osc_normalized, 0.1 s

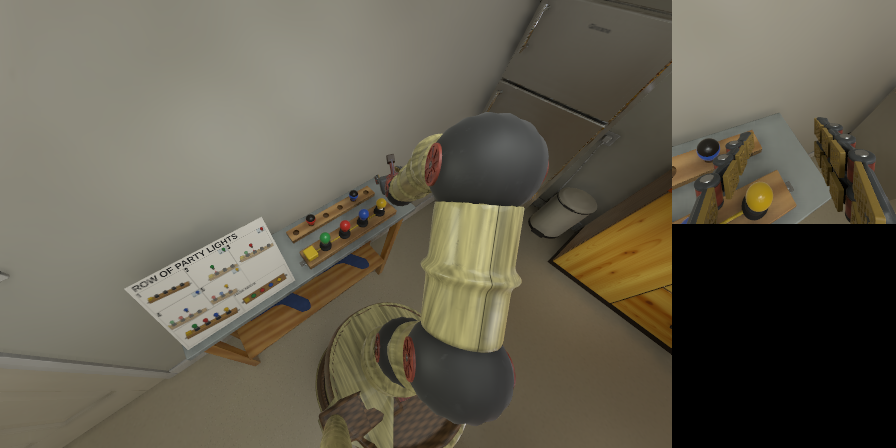R 562 -324 258, 70 -42 -57, -33 -91 27, 65. Camera 39 157 923, 51 -25 -83, -44 -90 0

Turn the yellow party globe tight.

done
